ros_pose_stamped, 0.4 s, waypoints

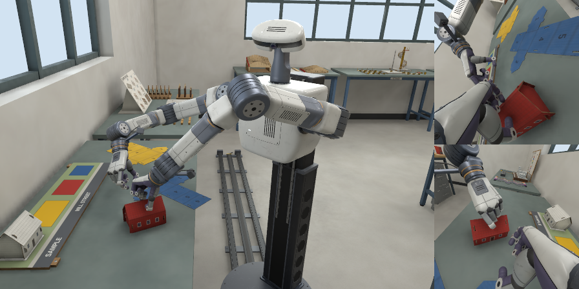R 504 -297 83, -23 35 -91, 83 56 0, 32, tips 15 14 108, 16 79 109, 7 43 74, -10 40 66, -22 39 59. L 538 -167 69, 33 -9 -94, 19 98 -3, 20, tips 17 -24 106, 17 -73 106, 6 -44 69, -9 -40 61, -21 -40 55. Base. Camera 1036 708 673, -65 -67 -36, -73 69 2
right_pose: {position: {x: 0.5035, y: -0.2974, z: 0.0834}, orientation: {x: -0.459, y: -0.862, z: -0.103, w: 0.190}}
right_gripper: {position: 0.0316}
right_thumb: {thumb_x: 0.0155, thumb_y: 0.0144, thumb_z: 0.1080}
right_index: {index_x: 0.0155, index_y: 0.0790, index_z: 0.1091}
right_middle: {middle_x: 0.0066, middle_y: 0.0432, middle_z: 0.0739}
right_ring: {ring_x: -0.0099, ring_y: 0.0404, ring_z: 0.0658}
right_little: {little_x: -0.0217, little_y: 0.0387, little_z: 0.0592}
left_pose: {position: {x: 0.5382, y: -0.1668, z: 0.0690}, orientation: {x: 0.092, y: 0.980, z: -0.029, w: 0.173}}
left_gripper: {position: 0.0196}
left_thumb: {thumb_x: 0.0166, thumb_y: -0.0238, thumb_z: 0.1060}
left_index: {index_x: 0.0168, index_y: -0.0728, index_z: 0.1058}
left_middle: {middle_x: 0.0063, middle_y: -0.0439, middle_z: 0.0686}
left_ring: {ring_x: -0.0095, ring_y: -0.0400, ring_z: 0.0610}
left_little: {little_x: -0.0211, little_y: -0.0399, little_z: 0.0549}
base: {forward: 0.0000, left: 0.0000, turn_left: 0.000}

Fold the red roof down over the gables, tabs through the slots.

right_pose: {position: {x: 0.5070, y: -0.2877, z: 0.0932}, orientation: {x: -0.407, y: -0.895, z: -0.084, w: 0.164}}
right_gripper: {position: 0.0433}
right_thumb: {thumb_x: 0.0155, thumb_y: 0.0054, thumb_z: 0.1230}
right_index: {index_x: 0.0155, index_y: 0.0890, index_z: 0.1241}
right_middle: {middle_x: 0.0058, middle_y: 0.0434, middle_z: 0.0734}
right_ring: {ring_x: -0.0100, ring_y: 0.0405, ring_z: 0.0659}
right_little: {little_x: -0.0215, little_y: 0.0387, little_z: 0.0593}
left_pose: {position: {x: 0.5381, y: -0.1644, z: 0.0730}, orientation: {x: 0.093, y: 0.980, z: -0.027, w: 0.173}}
left_gripper: {position: 0.0174}
left_thumb: {thumb_x: 0.0165, thumb_y: -0.0248, thumb_z: 0.1060}
left_index: {index_x: 0.0168, index_y: -0.0718, index_z: 0.1058}
left_middle: {middle_x: 0.0063, middle_y: -0.0440, middle_z: 0.0685}
left_ring: {ring_x: -0.0092, ring_y: -0.0406, ring_z: 0.0606}
left_little: {little_x: -0.0210, little_y: -0.0400, little_z: 0.0552}
base: {forward: -0.0001, left: -0.0002, turn_left: 0.000}
